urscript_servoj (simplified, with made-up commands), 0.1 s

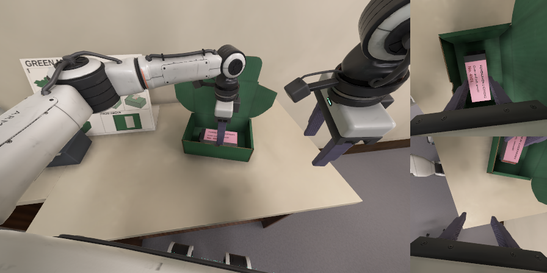R joints 118 44 -97 121 -80 103 -15, 396 -226 173, 17 -26 -95, 98 0 17, 74. L joints 93 9 -90 73 93 -91 -26, 507 5 58, 0 -1 -100, 100 -2 0, 57. Torso joints 272. Base. Camera 148 12 439, 66 10 -74, 15 -99 0
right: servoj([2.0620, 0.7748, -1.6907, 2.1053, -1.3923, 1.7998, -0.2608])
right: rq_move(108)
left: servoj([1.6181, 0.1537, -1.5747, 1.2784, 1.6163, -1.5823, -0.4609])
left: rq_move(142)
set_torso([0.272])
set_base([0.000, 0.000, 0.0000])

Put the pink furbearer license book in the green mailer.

left: rq_move(108)
set_base([0.000, 0.000, 0.0002])
